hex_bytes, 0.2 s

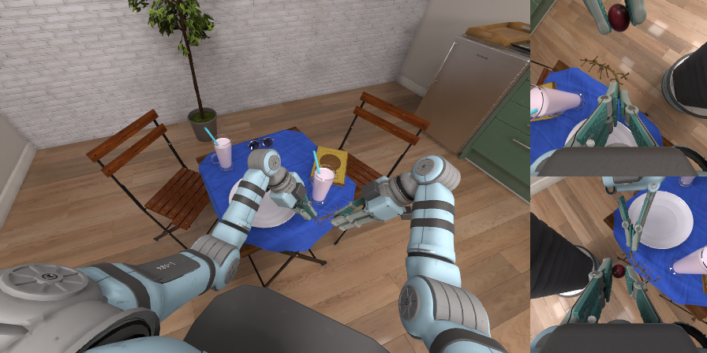R 198 515 334, -55 83 12, 24 2 97, 21. L 122 571 385, 54 84 -5, -45 23 -86, 2. Camera 1433, 0 73 68, 100 0 0

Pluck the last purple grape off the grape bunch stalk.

800800800800800800D787457F37E38AF7D565FFAA
